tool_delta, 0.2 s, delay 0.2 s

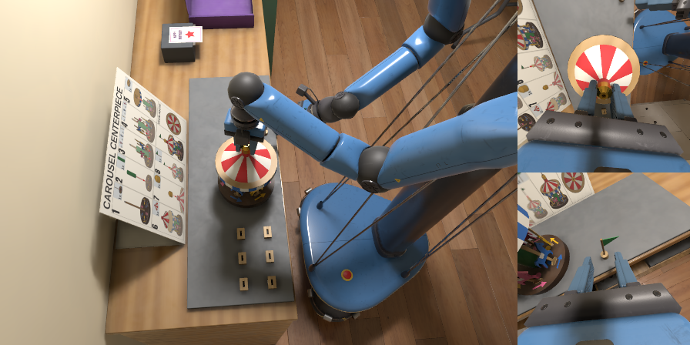R 90 1018 705, -77 63 13, 22 7 97, 40. L -9 875 536, 0 100 0, 97 0 -22, 27. Base. Camera 1090, 2 88 47, 100 -3 0

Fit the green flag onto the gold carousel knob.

R500500500 L500500502500500600473 B500500500
